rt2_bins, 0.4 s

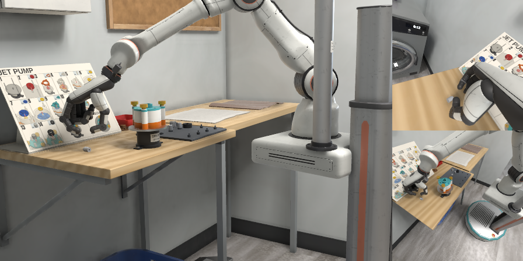R 520 587 906, -3 6 -100, 70 71 2, 14, tips 24 42 154, 25 92 157, 9 62 105, -14 57 94, -30 56 84. Base. Camera -777 1357 1174, 71 -68 -18, -70 -72 -2

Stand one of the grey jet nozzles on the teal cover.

0 127 128 126 137 137 61 230 128 128 128 128 128 128 128 128 128 128 128 128 128 128 128 128 128 128
